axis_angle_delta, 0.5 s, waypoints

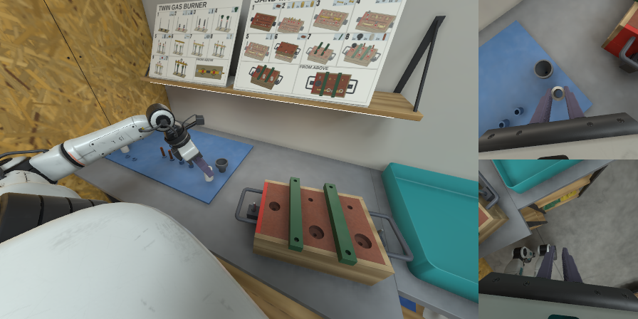R 330 -300 198, 0 1 -100, -26 -97 -1, 20. L 373 467 70, 39 -10 -91, -25 -97 0, 30. Base. Head 45 38. Camera 132 61 478, 56 55 -61, 70 -71 0

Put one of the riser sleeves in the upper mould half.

right position: 0.0 0.0 0.0
left position: 0.8 -8.6 6.4; rotation: 0.02 -0.01 -1.00 9.6; gripper: 0.0
base: 0.0 0.0 0.0
